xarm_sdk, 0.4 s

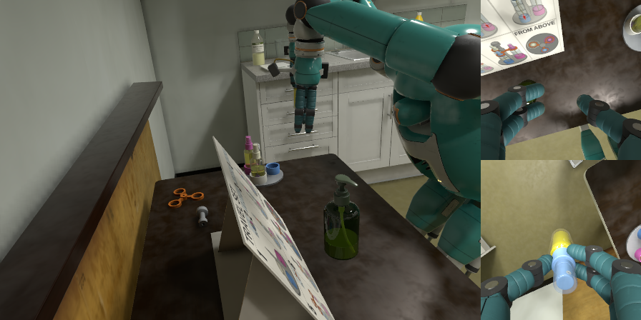R 354 -391 256, 1 -1 -100, 45 89 -1, 14, tips 0 -15 144, 12 15 146, -12 16 145. L 513 149 280, 9 -8 -99, -33 -94 5, 35, tips 0 27 145, 12 -26 146, -12 -25 146. Base. Camera 751 879 527, -11 -91 -39, -98 16 -11
right.set_servo_cartesian([353.7, -390.8, 255.7, -179.6, 0.9, 153.2])
right.set_gripper_position(92)
right.move_thumb(0.0, -15.4, 143.7)
right.move_index(11.5, 14.5, 145.6)
right.move_middle(-11.5, 16.2, 145.5)
left.set_servo_cartesian([513.0, 148.8, 280.0, 177.2, -6.2, -18.7])
left.set_gripper_position(237)
left.move_thumb(0.0, 26.6, 145.2)
left.move_index(11.5, -25.9, 146.5)
left.move_middle(-11.5, -25.5, 146.2)
base.move(0.0, 0.0, 0.0)

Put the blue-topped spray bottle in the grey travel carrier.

right.set_servo_cartesian([353.7, -390.7, 255.9, -179.7, 1.0, 153.2])
right.set_gripper_position(2)
right.move_thumb(0.0, 10.8, 129.7)
right.move_index(11.5, -7.2, 135.6)
right.move_middle(-11.5, -10.5, 131.7)
left.set_servo_cartesian([513.0, 148.7, 279.9, 177.2, -6.1, -18.8])
left.set_gripper_position(241)
left.move_thumb(0.0, 26.7, 145.1)
left.move_index(11.5, -26.9, 146.3)
left.move_middle(-11.5, -26.5, 146.1)
base.move(1.3, -20.5, 13.8)
